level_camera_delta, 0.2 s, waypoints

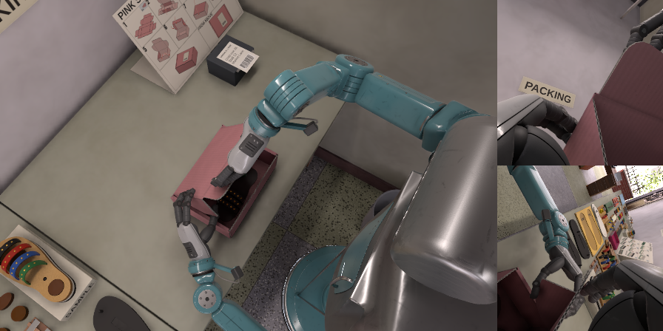R -42 739 323, -33 90 27, -51 6 -86, 96, tips 15 -12 123, 21 104 125, 4 106 125. L -122 867 268, 23 20 95, 69 66 -31, 61, tips 16 -13 124, 21 -89 125, 4 -89 125. Base. Camera 1818, -1 92 39, 100 1 0

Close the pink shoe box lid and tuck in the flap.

R517519491499502501500t500501500i500502500m500500500 L500500500500501500485t500482498i500516499m500510499
